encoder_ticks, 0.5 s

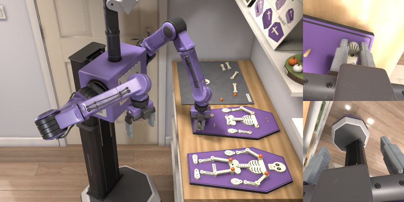R joints 154 73 58 129 76 128 -149, 343 -268 286, 0 0 -100, -38 -93 0, 94. L joints 141 -12 11 112 13 -32 -45, 447 139 28, 0 0 -100, -91 -42 0, 22. Torso joints 740. Base. Camera 866 -1117 1146, -39 71 -59, 88 48 -1
3799,2873,2703,3511,2911,3505,349,94,3657,1912,2177,3325,2193,1684,1538,22,740,0,0,2048

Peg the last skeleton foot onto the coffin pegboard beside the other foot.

3799,2873,2703,3511,2911,3505,349,94,3656,1911,2177,3325,2193,1685,1538,37,740,0,0,2048
